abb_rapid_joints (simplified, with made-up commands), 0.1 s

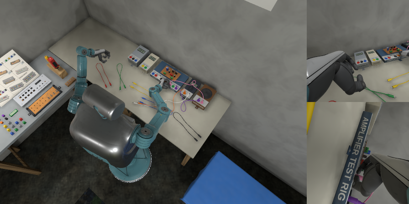R joints 59 6 -87 51 -19 -61 40, 664 -146 40, 52 -71 -47, 84 53 12, 0, tips 16 35 109, 19 56 107, 6 45 63. L joints 41 33 13 94 58 -99 13, 522 356 265, -1 -50 -87, -100 2 0, 9, tips 17 -30 106, 18 -64 108, 6 -43 74. Torso joints 375. Base. Camera -187 -461 1527, 38 22 -90, 45 -89 -3
T_ROB_R: MoveAbsJ [59.2,6.5,-87.3,51.5,-19.2,-60.8,39.8], v10, fine, tool0;
T_ROB_R: g_MoveTo 0.4;
T_ROB_R: Set_thumb [15.6,35.1,108.6];
T_ROB_R: Set_index [18.7,56.1,106.6];
T_ROB_R: Set_middle [6.3,44.9,62.8];
T_ROB_L: MoveAbsJ [41.1,33.4,12.8,94.3,58.1,-99.5,13.1], v10, fine, tool0;
T_ROB_L: g_MoveTo 9.1;
T_ROB_L: Set_thumb [17.4,-29.6,106.0];
T_ROB_L: Set_index [17.6,-64.2,107.5];
T_ROB_L: Set_middle [6.4,-43.2,73.7];
Set_torso [374.6];
Set_base [0.0,0.0,0.0];

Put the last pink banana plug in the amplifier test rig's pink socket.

T_ROB_R: MoveAbsJ [59.4,7.5,-87.9,52.8,-18.6,-61.5,40.0], v60, fine, tool0;
T_ROB_R: g_MoveTo 0.0;
T_ROB_R: Set_thumb [23.6,63.9,82.6];
T_ROB_R: Set_index [24.8,32.9,91.4];
T_ROB_R: Set_middle [6.3,45.0,62.7];
T_ROB_L: MoveAbsJ [41.1,33.4,12.8,94.4,58.1,-99.5,13.2], v10, fine, tool0;
T_ROB_L: g_MoveTo 9.3;
T_ROB_L: Set_thumb [17.4,-29.4,106.0];
T_ROB_L: Set_index [17.5,-63.9,107.5];
T_ROB_L: Set_middle [6.3,-43.3,73.9];
Set_base [0.0,0.1,0.0];
